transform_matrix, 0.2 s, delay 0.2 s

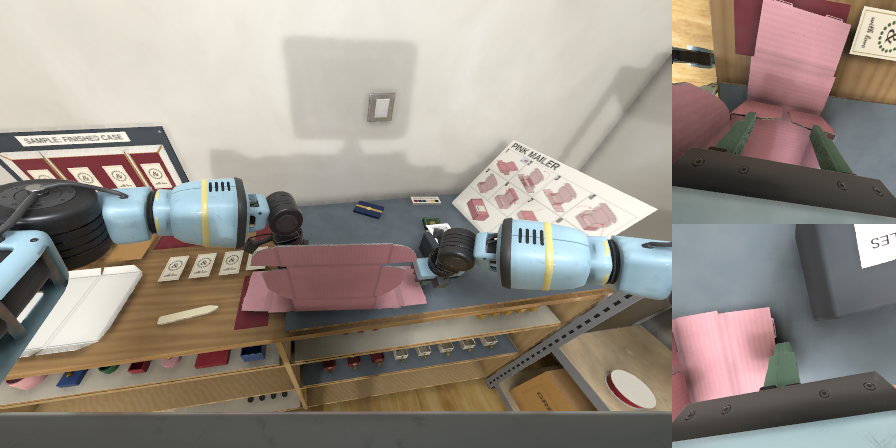R 486 -255 30, 28 2 -96, 10 -99 1, 0. L 470 108 88, 1 0 -100, 100 3 1, 76. Base. Head 0 41. Camera 105 -1 584, 75 0 -66, 0 -100 0
right matrix: 0.954 0.102 0.280 0.486 0.100 -0.995 0.022 -0.255 0.281 0.007 -0.960 0.030; gripper: 0.000
left matrix: -0.033 0.999 0.014 0.470 0.999 0.033 0.000 0.108 -0.001 0.014 -1.000 0.088; gripper: 0.076
base: 0.000 0.000 0.000
head: -0.002 0.720

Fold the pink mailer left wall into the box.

right matrix: 0.918 -0.057 0.391 0.482 -0.053 -0.998 -0.020 -0.250 0.392 -0.003 -0.920 0.041
left matrix: -0.036 0.999 0.015 0.470 0.999 0.036 0.000 0.109 -0.001 0.015 -1.000 0.082; gripper: 0.075
